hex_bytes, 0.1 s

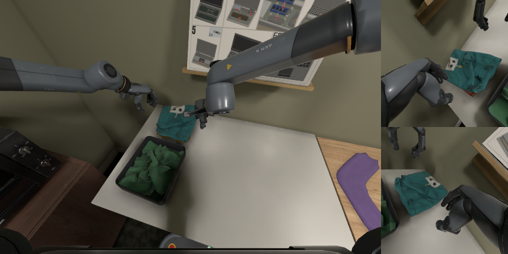R 42 421 404, -1 100 4, -16 -4 99, 38, tips 17 19 123, 26 74 124, 6 74 125, -15 74 121. L -193 419 489, 1 100 1, -65 2 -76, 38, tips 17 -19 123, 26 -74 125, 6 -74 125, -15 -74 121. Base. Head 0 49. Camera 587, 0 75 66, 100 0 0

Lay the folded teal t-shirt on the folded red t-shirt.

82883B8028007FF80E993800800800800800800800800800800800800800800800800800800995800800800800800800800800800800800800800800800800800
